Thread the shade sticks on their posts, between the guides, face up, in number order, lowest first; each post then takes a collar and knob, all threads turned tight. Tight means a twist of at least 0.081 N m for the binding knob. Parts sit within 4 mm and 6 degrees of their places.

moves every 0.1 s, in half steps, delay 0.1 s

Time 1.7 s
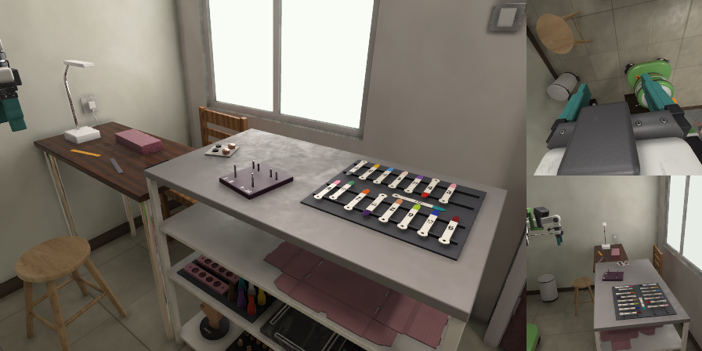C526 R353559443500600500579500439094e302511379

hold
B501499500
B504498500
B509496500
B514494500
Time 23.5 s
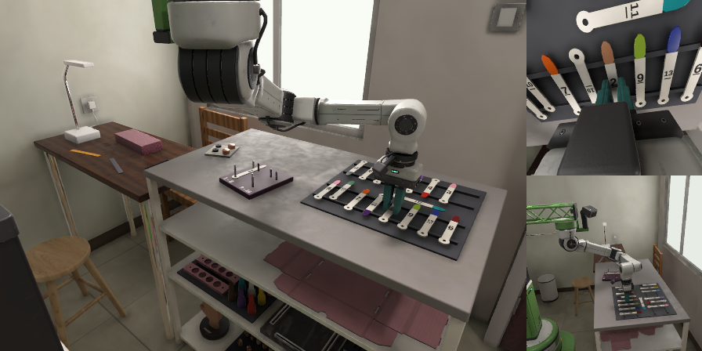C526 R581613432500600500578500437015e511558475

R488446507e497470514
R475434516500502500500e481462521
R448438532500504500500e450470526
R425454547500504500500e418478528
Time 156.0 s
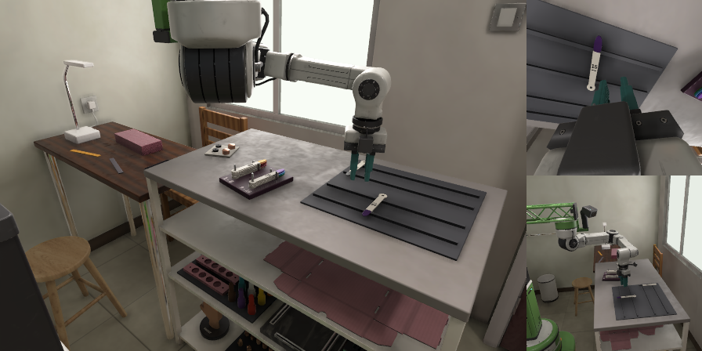C526 R565598444499600501405499530024e496529487

R535546483500544500500
R516544493500522500500
R506532496
R500518498
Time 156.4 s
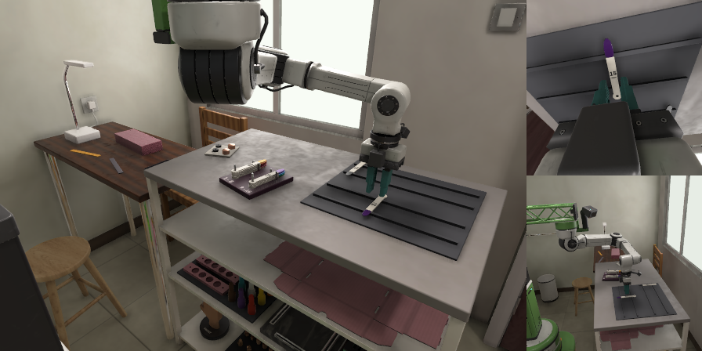C526 R574606440500600500422499562024e506533485

R500510500
R500504500
hold
hold
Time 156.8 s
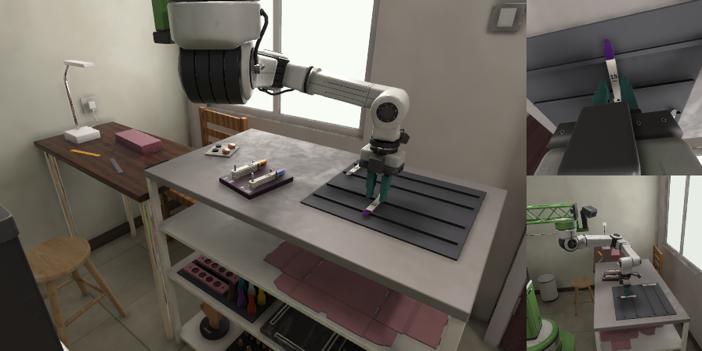C526 R574609440500600500422500563024e506535484

hold
R500512500
R500524500500502500500
R500524500
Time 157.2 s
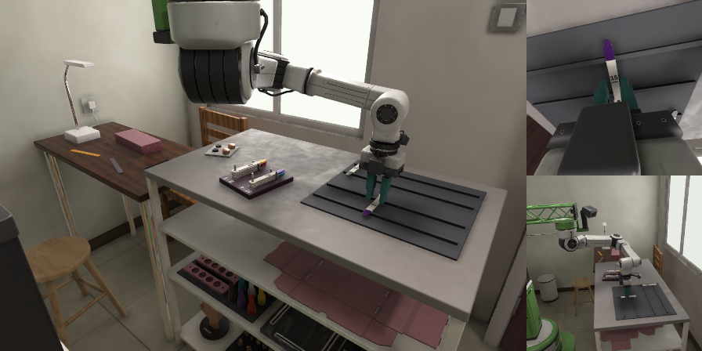C526 R574611440500600500422500563024e506535484

R500516500500500500487
R500508500
hold
hold
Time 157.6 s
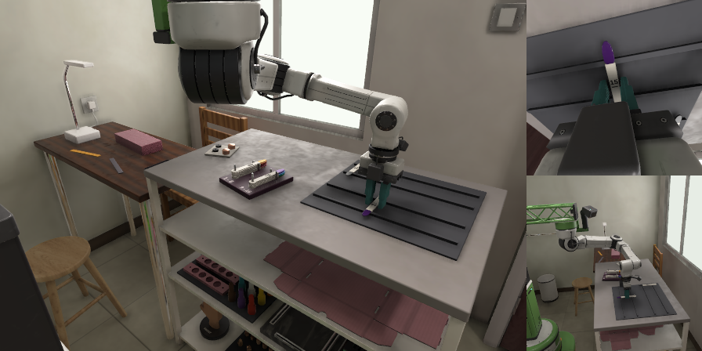C526 R574614440500600500422500563024e506538484

hold
hold
R500496500
R500484500500500500495
